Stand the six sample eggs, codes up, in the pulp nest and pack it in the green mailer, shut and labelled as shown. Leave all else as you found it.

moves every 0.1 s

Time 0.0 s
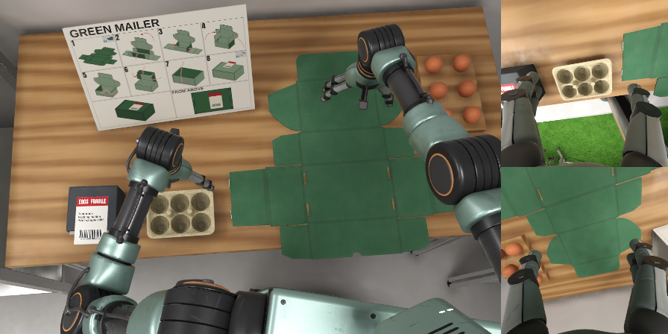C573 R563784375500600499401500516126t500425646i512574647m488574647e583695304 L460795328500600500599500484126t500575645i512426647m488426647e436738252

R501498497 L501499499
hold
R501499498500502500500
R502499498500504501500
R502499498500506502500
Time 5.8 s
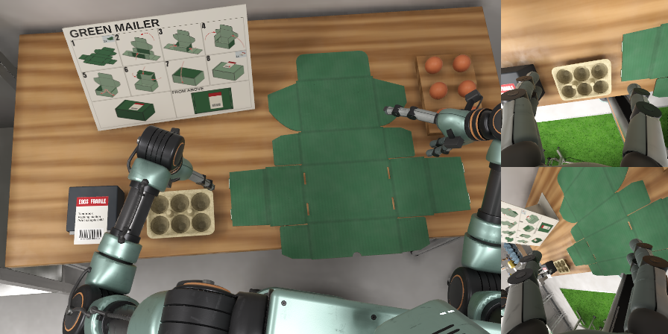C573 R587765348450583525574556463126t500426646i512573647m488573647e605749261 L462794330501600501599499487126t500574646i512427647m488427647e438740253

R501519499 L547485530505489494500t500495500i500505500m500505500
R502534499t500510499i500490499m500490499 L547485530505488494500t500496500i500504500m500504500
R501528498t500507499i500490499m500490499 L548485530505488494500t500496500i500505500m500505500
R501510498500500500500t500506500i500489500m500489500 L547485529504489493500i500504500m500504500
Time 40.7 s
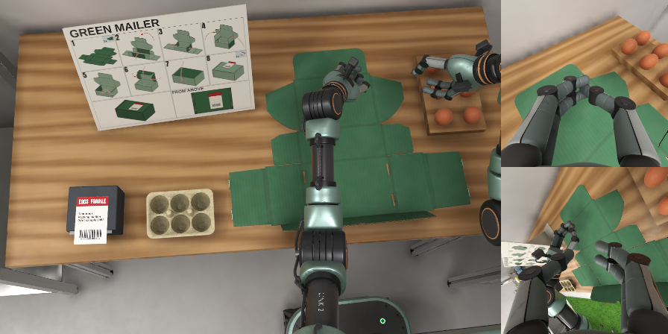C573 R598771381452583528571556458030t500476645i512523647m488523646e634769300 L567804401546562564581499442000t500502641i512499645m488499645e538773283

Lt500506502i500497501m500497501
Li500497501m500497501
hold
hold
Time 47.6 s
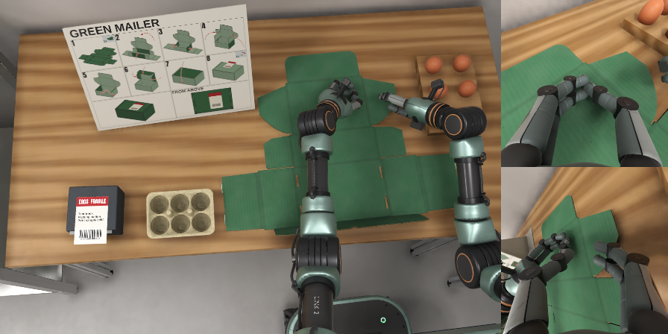C573 R591819388451570552577563488027t500476645i512522646m488520646e630801281 L568828400547561564580501441000t500507643i512498646m488499645e538789283

R510505504481506506500m500502500 Lt500499500
R514507505476508508500
R514509505476508507500m500503501 L499509496
R511514502483505503500 Lm500498502
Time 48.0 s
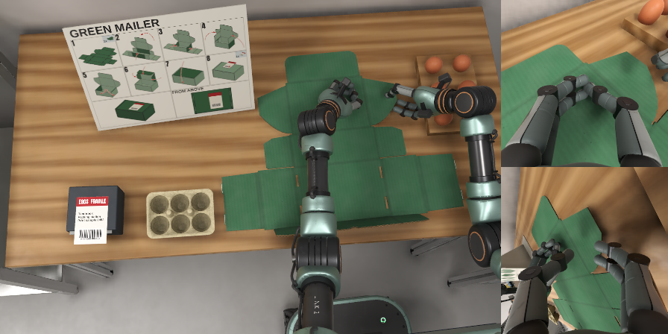C573 R596822390448578536568563462029t500476645i512523647m488522646e636794292 L568828400547561564580501441000t500507644i512498646m488499644e537789283

R506519498493502499500
R501514497498500498500
hold
hold
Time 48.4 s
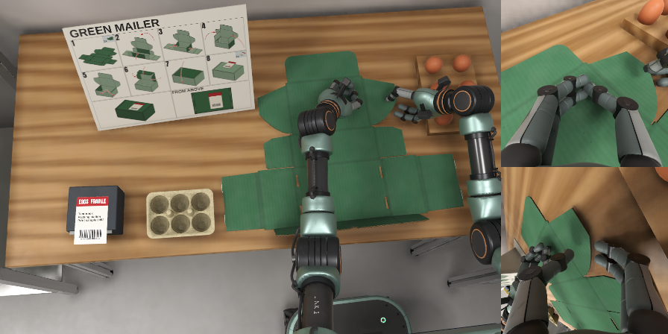C573 R598827389450581531569559457030t500476645i512523647m488523647e637793293 L568828400547561564580501441000t500507644i512498646m488499645e537789283

R500500500
hold
hold
R501500500
hold
hold
R500500500
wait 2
R500494500499499498500
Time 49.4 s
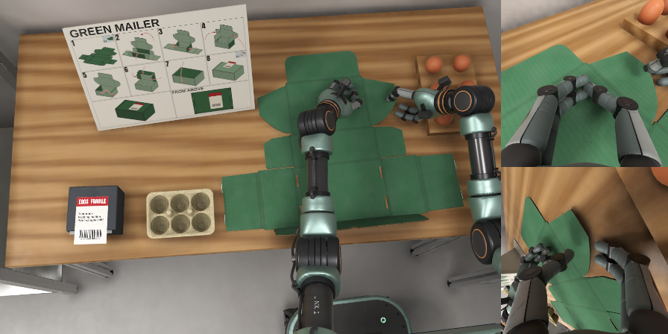C573 R598827389450581531569559457030t500476645i512523647m488523647e637793293 L568828400547561564580501441000t500507644i512498646m488499645e537789283

R499490500498499497500
R497497501499499497500 Lt500498500
R496508501
R495510502
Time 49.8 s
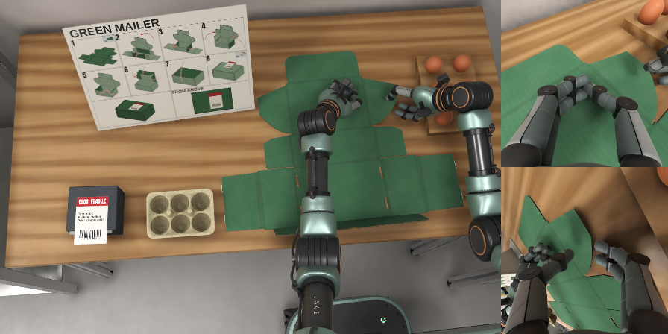C573 R597827389452583529571556457030t500476645i512523647m488523647e636791295 L568828400547561564580501441000t500507644i512498646m488499645e537789283

R493504504
R492502504m500501500
R492502504
R494502503
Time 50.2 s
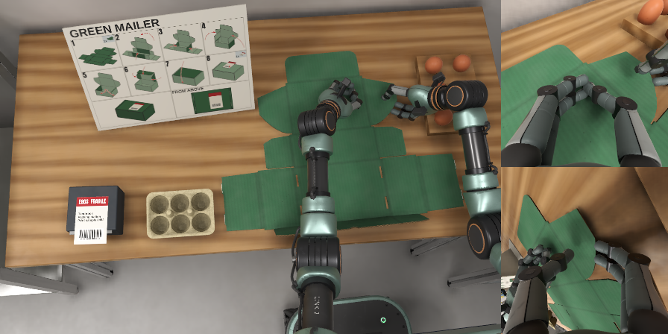C573 R595828391453583529571555457030t500476645i512523646m488523646e634789296 L568828400547561564580501441000t500507644i512498646m488498645e538789283

R495502502m500501500
R496500501502500501500
R496497500504500501500
R496494499507499501500
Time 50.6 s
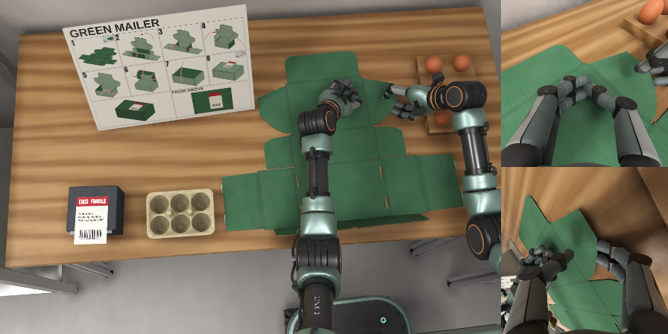C573 R595827391453583531571556458032t500476645i512525647m488525646e634790295 L568828400547561564580501441000t500507644i512498646m488499645e537789283

R495492498510498501500i500497500m500498501
R495490497512498501500m500497500
R494489497513497500500i500494499m500496500
R493489497514496499500m500495500
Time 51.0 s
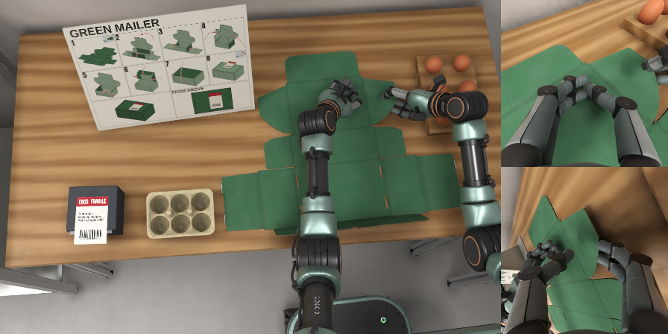C573 R594824390452577541572561469034t500476645i512527647m488526647e633796289 L568828400547561564580501441000t500507644i512498646m488499645e537789283

R492489497514495498500i500493498m500494499
R491489496514494498500i500492498m500494499
R490489496513493498500m500494499
R492493497509495499500i500492499
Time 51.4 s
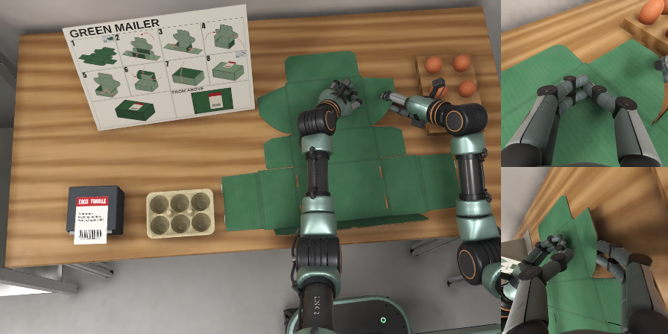C573 R593820389452571551576563484031t500476645i512525647m488524647e631800283 L568828400547561564580501441000t500507644i512498646m488498645e537789283

R495497500503498500500m500495499
R500501502494501502500
R504504503487503504500
R506506504484505506500m500499500 Lm500499501
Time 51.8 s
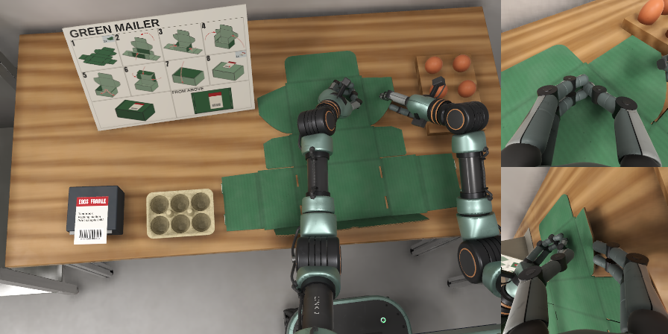C573 R593819389450573548576563483027t500476645i512520646m488520646e632798285 L568828400547561564580501441000t500507644i512498646m488499645e537789283

R507505504483505506500i500499500
R508504504483506506500
R508505504484505504500i500499500m500502500
R507513501489503501500i500501500m500503500
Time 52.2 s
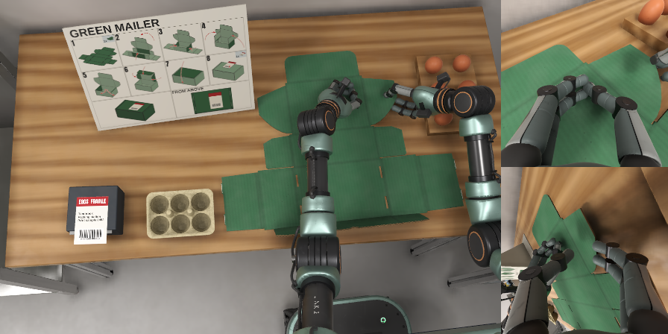C573 R596822390448578534569562462027t500476645i512520646m488520646e636793293 L567828400547561564580501441000t500507644i512498646m488499645e537789283

R506518499494501498500i500503500
R503515497
hold
hold
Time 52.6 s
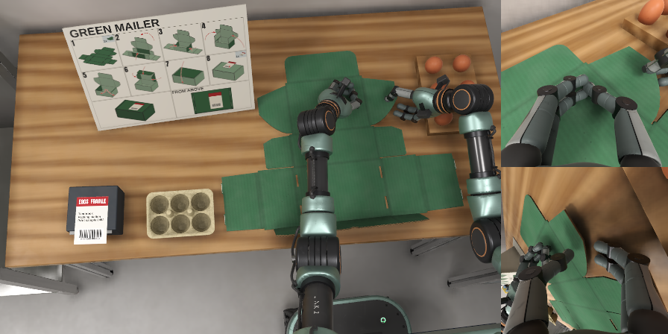C573 R597828389450581530569559458029t500476645i512522646m488523646e637792294 L567828400547561564580501441000t500507644i512498646m488499645e537789283

hold
R490500506
R481501511
R477500513
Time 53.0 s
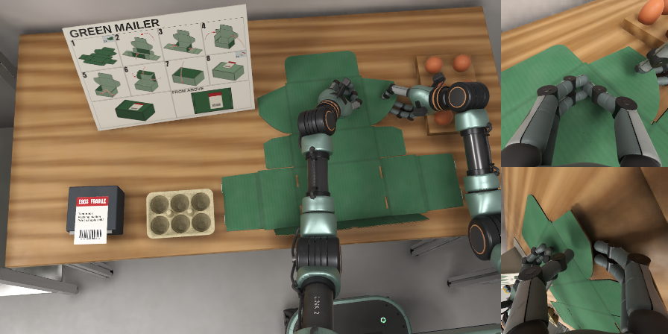C573 R594828392449581530569559459029t500476645i512522646m488522646e634789296 L568828400547561564580501441000t500507644i512498646m488498645e537789283

R481500511 L500508496t500499499
R488500507i500501501m500501501 L500501496t500502500i500498500m500495502
L498494493499501500500t500508501i500492501m500489503
R499500500 L490493478502507500500t500512501i500488501m500486502
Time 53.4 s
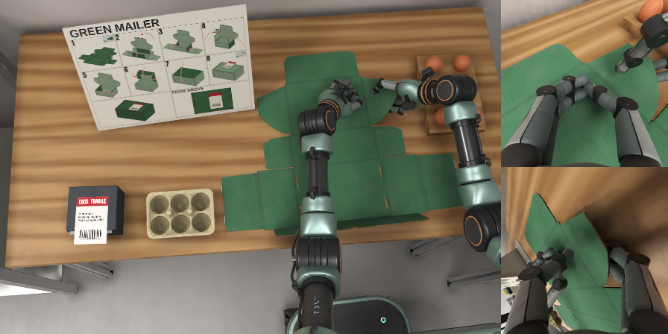C573 R589828395450581530570559458029t500476645i512522646m488522646e631785299 L567828399547562563580500440000t500509644i512495646m488494646e538790282

L482494460506513500500i500489501m500488501
Ri500502500 L477498448508517501500t500505500i500493500m500493500
L478499447508517501500
R500500498 L478499449508517500500m500499500
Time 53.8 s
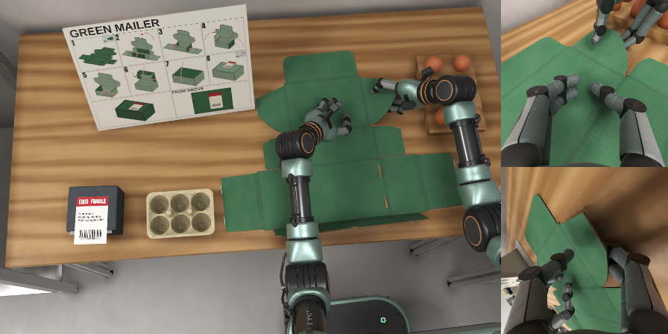C573 R588828395450581530570559459029t500476645i512522646m488522647e631785299 L560826381558557558567507426017t500518645i512485647m488483647e531802268

Rm500502501 L478500449508518500500
Ri500502501 L478499449508518500500t500499501
L478499449507518501500m500501500
L478500449507517501500
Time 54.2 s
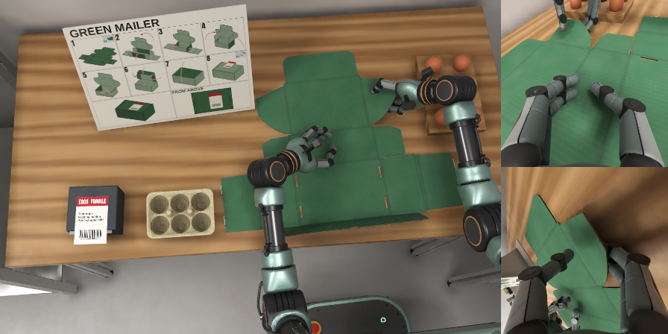C573 R589828395450581530569559459029t500476645i512522646m488522647e631785299 L552826363570552550549516414017t500518645i512485647m488483647e518809254

L478500450507517500500m500501499
Rm500503500 L478500449508518500500
Ri500503500 L478499449508518500500
L479499451507517500500
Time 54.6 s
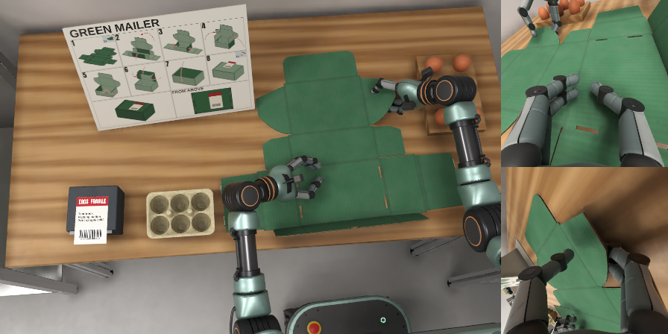C573 R588828395450581530570559459029t500476645i512522647m488522647e631785299 L543826342580548537527526407016t500517646i512485647m488484646e503810240

L480501453507516500500
Ri500503501m500503501 L487505470504510500500
L496509488
L501512499500501500500
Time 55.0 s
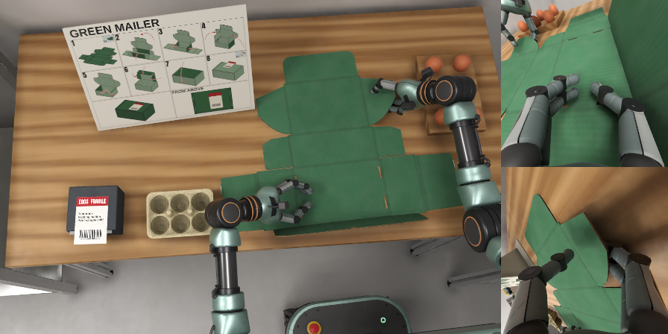C573 R588827395450581530570559459030t500476645i512523646m488523646e631785299 L536828326585546525510533406016t500517646i512485647m488484646e494807232

R500500500t500496500i500507501m500508501 L502511500
R492499501503498502500t500495500i500509501m500509501 L500509500
R483498503505496504500m500509500
R478499502506495505500i500506500m500507500 Lt500504502
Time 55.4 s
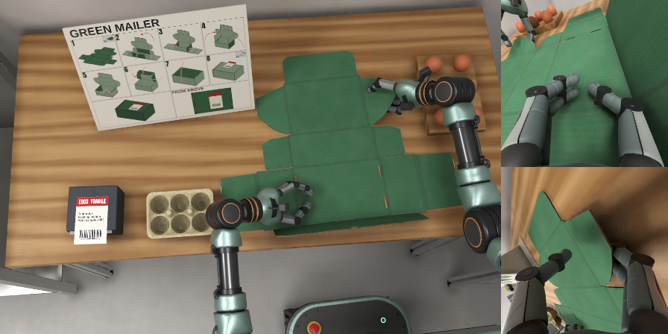C573 R586826395447579532569562463040t500472645i512529647m488529647e631785299 L537829325586545525510533406012t500513644i512485647m488484646e495807232

R478500501507495505500 Lt500505502
R483501499507495505500 Lt500506503
R488500498507495505500i500501500m500502501 Lt500507503
R493494497511492508500 Lt500508503m500500501
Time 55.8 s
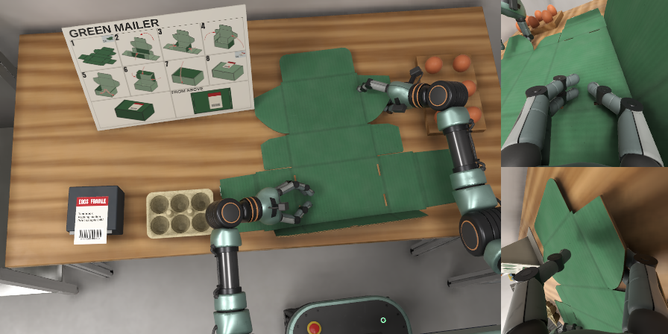C573 R579825395440572535568569474043t500471645i512532647m488531646e629786297 L536829326586545525510533406012t500513644i512485647m488484646e495807233

R497487496516489511500i500497500m500501502 Lt500509503
R501482494517489509500i500496500m500498501 Lt500510504
R502479493515489506500m500495500
R501479493514489504500i500495499m500494499 Lt500510504
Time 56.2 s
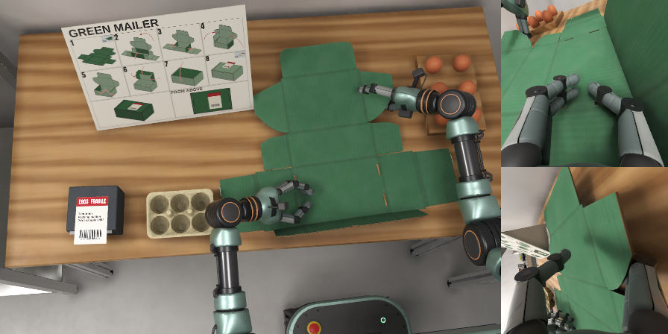C573 R579819393427557538561579499044t500471645i512531647m488534648e633793292 L536829326586544525510533406013t500514644i512485647m488484647e495807233

R501480494514489503500m500494499 Lt500511504
R500480493514488500500i500495499m500493499
R501480492514488496500m500493499 Lt500512504
R501480490515488494500m500493499 Lt500513504
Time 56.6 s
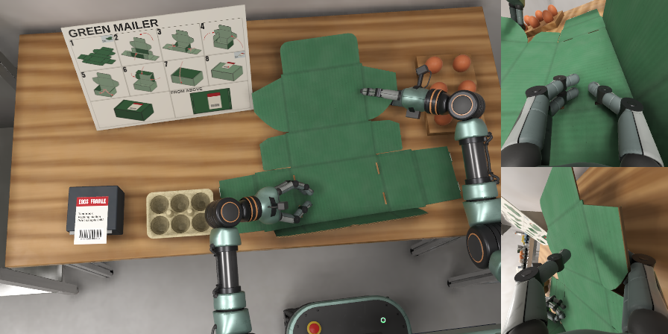C573 R579811390421550536560576525041t500471645i512528646m488531647e635794291 L536829326586544525510533406013t500514645i512485647m488484647e495807233

R501481489515488494500i500497500m500493499
R501481487516486494500m500494498 Lt500514504
R502481485517485494500 Lt500515504
R503481483518486494500
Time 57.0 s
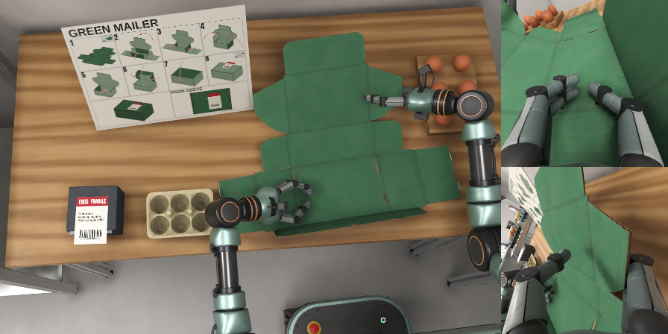C573 R579804385419549533558562553039t500471645i512527647m488527647e636796290 L536829326586544525510533406013t500515645i512485647m488484647e495807233

R503481482518486494500m500496499 Lt500516504
R504483482517486494500i500499500
R504483481517486495500 Lt500516504
R505485480516487496500i500499500 Lt500516504m500500499
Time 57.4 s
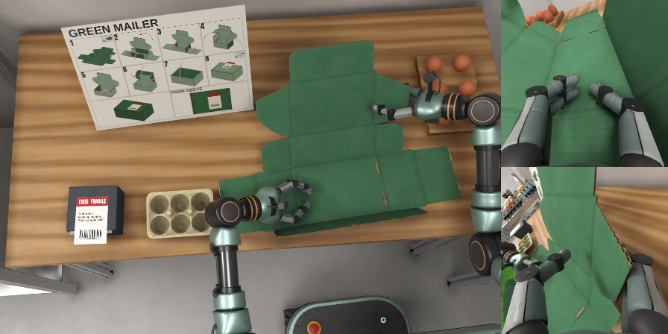C573 R581797377417548529550540577039t500471645i512527647m488526646e638798287 L536829326586544525510533406014t500515645i512485647m488484647e495807233

R505486481515488496500m500498500 Lt500517504
R503491489509492497500i500499500
Rm500499500
R500499499i500499499
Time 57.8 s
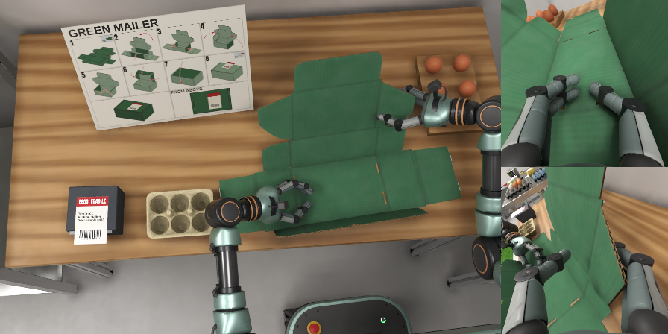C573 R582793372416547526542527587039t500471645i512528647m488526646e639799286 L536829326586544525510533406015t500516644i512485647m488484646e495807233

R500500499500500500500m500500499
hold
R500499498501499500500
R502495491505496498500m500501500
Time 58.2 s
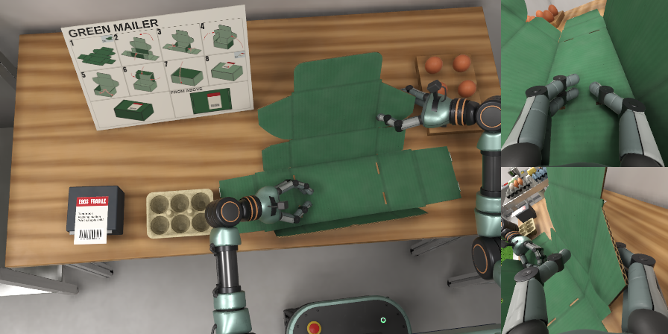C573 R582793372416547525541526588040t500471645i512529646m488527646e639799286 L536829326586544525510533406015t500516644i512485647m488484646e495807233

R504492484510492496500
R505489479514489495500m500500501
R505489479514489495500 Lt500516505
R505491477513489495500m500500501
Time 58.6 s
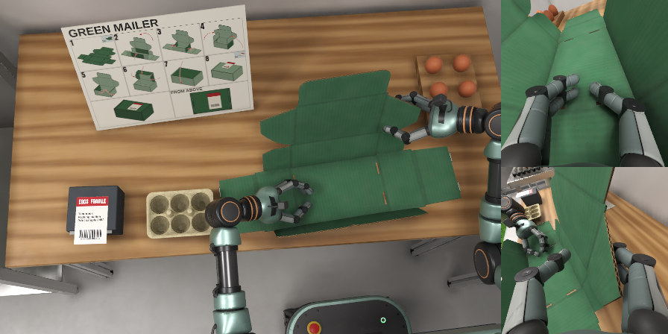C573 R584789363416549522529506596040t500471645i512529646m488528647e641801283 L536829326586544525510533406015t500516644i512485647m488484646e495807233

R505493475512490495500i500497500
R505492474512490495500
R505493473512489495500t500498500i500499500m500502500
R507493463510489495500
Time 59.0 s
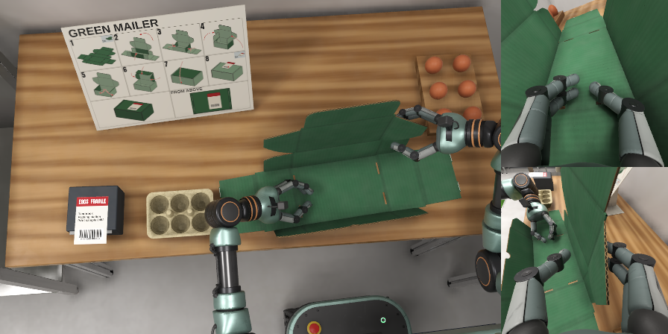C573 R586786352416551519514488598042t500470645i512529647m488529647e642803279 L536829326586544525510533406015t500516645i512485647m488484646e495807233

R508495452507490495500 Lt500516504
R508502447506490495500
R508510447506490495500
R507516454503492496500
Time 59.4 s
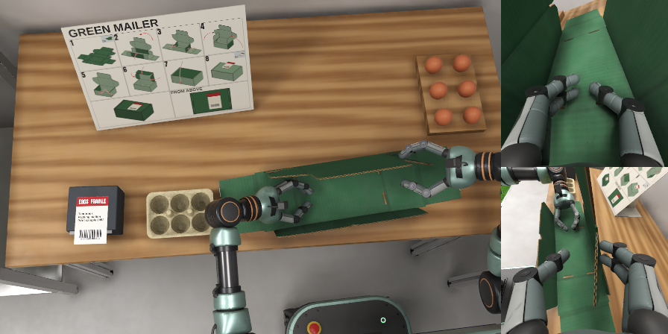C573 R590788331418556513500478598044t500469645i512529647m488531647e645809268 L536829326586544525510533406014t500516645i512485647m488484646e495807233

R506516464500494496500i500499499m500500499
R505515472499496497500i500500499m500499499
R504514478499498498500i500501500
R503511484499499498500
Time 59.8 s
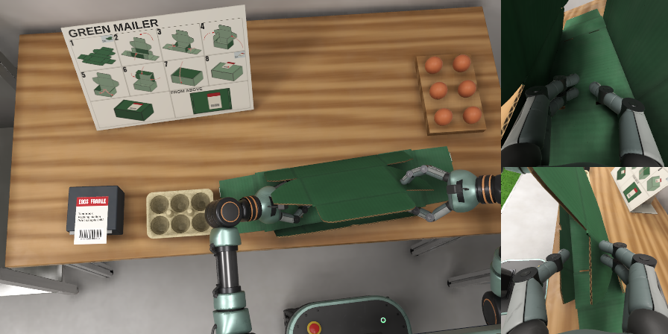C573 R591795319420559509495479598044t500469645i512529646m488532647e647812257 L536829326586544525510533406014t500516645i512485647m488484646e495807233

R503508489m500497500
hold
R501502498m500496499
Rm500495499 Li500499500
R500498502m500494499
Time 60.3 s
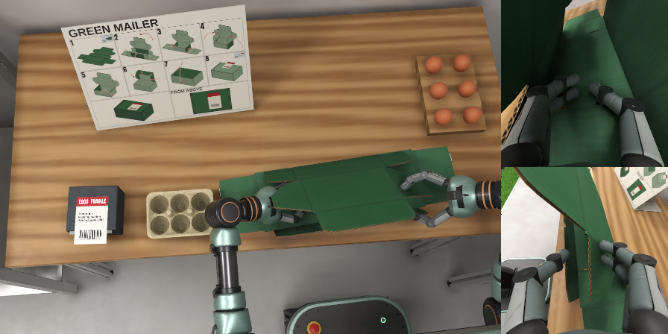C573 R592796317420560508494479598045t500469645i512530646m488533647e647813254 L536829326586544525510534406014t500515645i512485647m488484646e495807233

R498489515501501501500 Li500498500
R495480530501502503500m500494499
R493477541499504505500
R492479547497507505500m500498500
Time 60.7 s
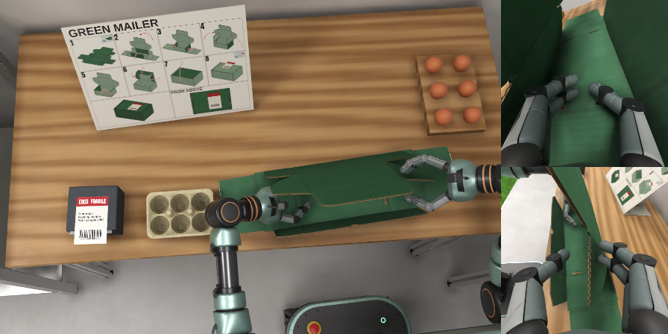C573 R590790328418557511498479598042t500469645i512530646m488527646e646810265 L536829326586544525510533406015t500516645i512483647m488484646e495807233

R492486550496509505500 Li500501500
R492491553495510505500m500500501
R492500553491512506500m500501500
R491506551489513507500m500501500
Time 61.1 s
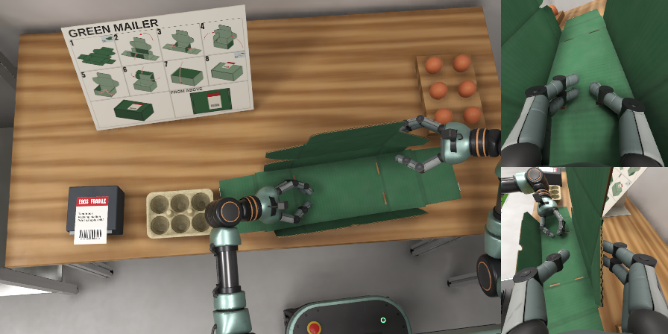C573 R587786347417553516510486598042t500469645i512530646m488528646e643804278 L536829326586544525510533406015t500516645i512484647m488484646e495807233

R493509541487513507500m500502500
R495508530487512506500
R496508522488511505500
R496508521488511505500m500501500
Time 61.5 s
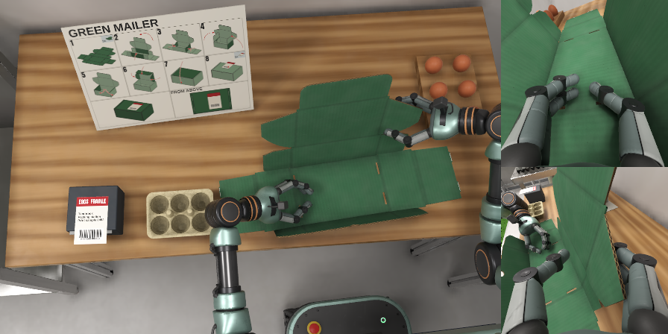C573 R584789364415548521529508595043t500469645i512530646m488529646e641801283 L536829326586544525510533406015t500516645i512484647m488484646e495807233

R496508519488511504500
R496509518488511504500
R495510518487510504500
R496510516488509504500
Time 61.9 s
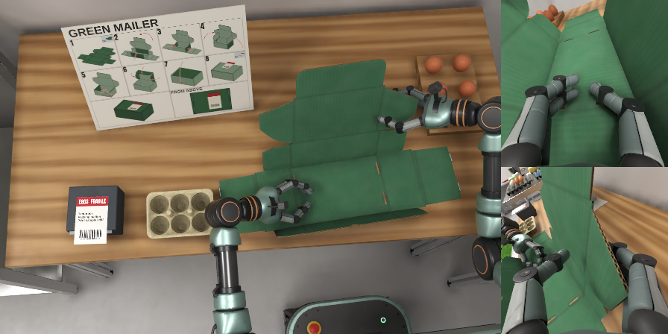C573 R582793372416548525541527587043t500469645i512530646m488530646e639799286 L536829326586544525510533406015t500516645i512484647m488484646e495807233

R497506511492507502500
Lt500515504
R501499500500501500500
R501500499
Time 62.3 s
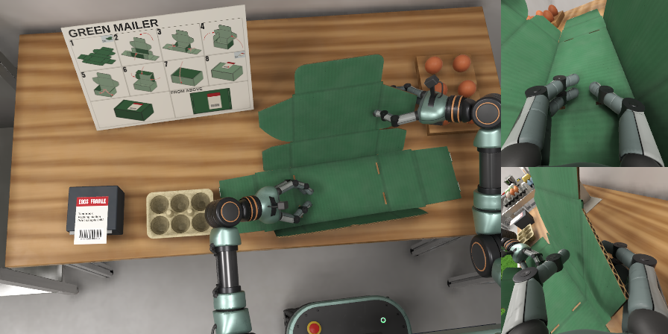C573 R581795375416548527546534582043t500469645i512530646m488530646e638798287 L536829326586544525510533406015t500516645i512484647m488484646e495807233

hold
R502499499t500496500i500504500m500505500
R509494497t500491500i500509500m500509500
R518489494
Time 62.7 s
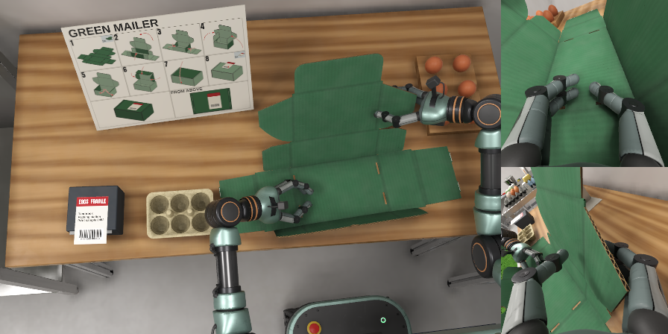C573 R583794374416548527546533582050t500465645i512533646m488533646e640798286 L536829326586544525510533406015t500516645i512484647m488484646e495807233

R529484491
R535480489
R536480489
R532482489m500501500 L501506499
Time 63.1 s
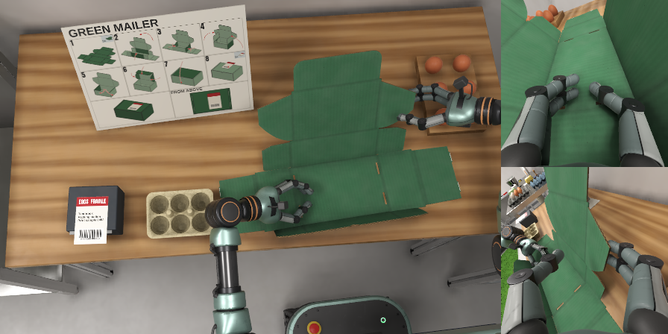C573 R595787370417548527546533582061t500460645i512539646m488539646e652799286 L536829326586544525510533406015t500516645i512484647m488484646e495807233

R520489493 L501494499
R507495497 L503480501499500502500t500520504i500495500m500496500
L512471513497500506500t500525501i500487500m500487501
L521470526495500511500t500514498i500480500m500480501
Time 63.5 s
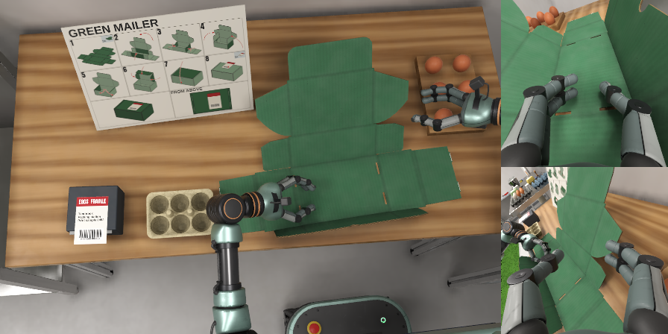C573 R601784369416548527546533582061t500460645i512539646m488539646e658798286 L537825327585547524509532406033t500532648i512482647m488482646e495807236

L528472533492499514500t500504497i500484500m500484500
L530472535491499515500t500497498
L529472535491498514500t500496499
L528472534491497514500
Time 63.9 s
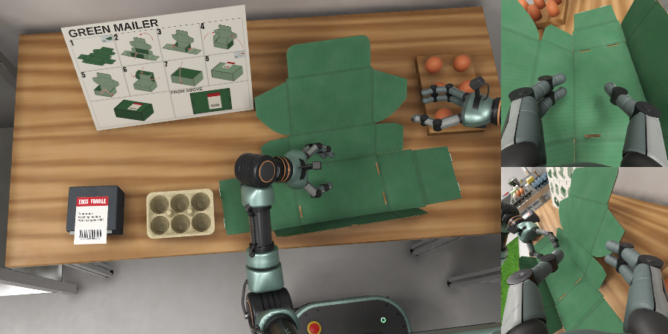C573 R601784369416548527546533582061t500460645i512539646m488539646e658798286 L548814341574564519505523403057t500539646i512465647m488465647e514806259

L528473534491496514500
L527475531492496513500
L517484519495497508500
L505494506
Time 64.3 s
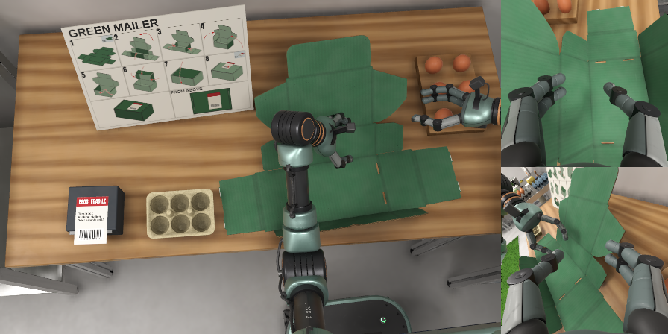C573 R601784369416548527546533582061t500460645i512539646m488539646e658798286 L559803355560579513507511401057t500538646i512464647m488464647e531795277

hold
L498499499501500500500
hold
hold
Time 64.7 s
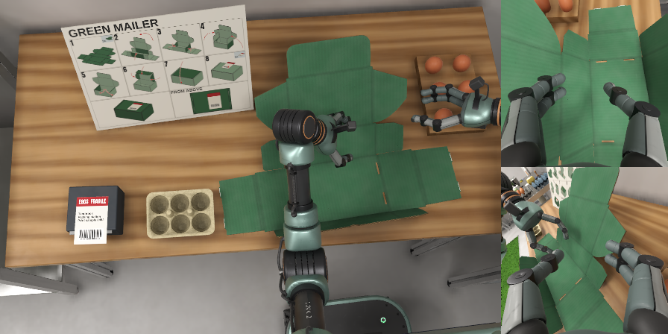C573 R600784368416548527546533582061t500460645i512539646m488539646e658798286 L559803355559579513507511401057t500538646i512464647m488464647e531795278

hold
hold
hold
R499498498
hold
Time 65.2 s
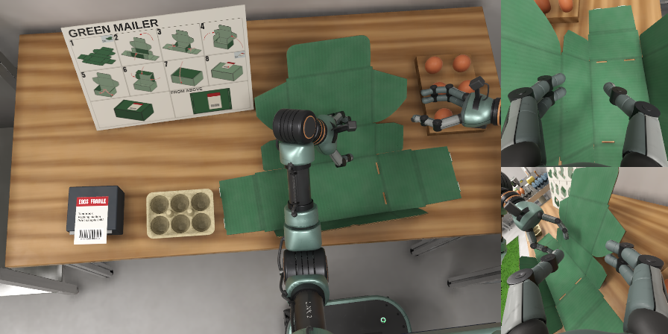C573 R600784368416548527546533582061t500460645i512539646m488539646e658798286 L559803355559579513507512401057t500538646i512464647m488464647e531795278

hold
hold
B496501502
R500499499 B485504506
B469507512
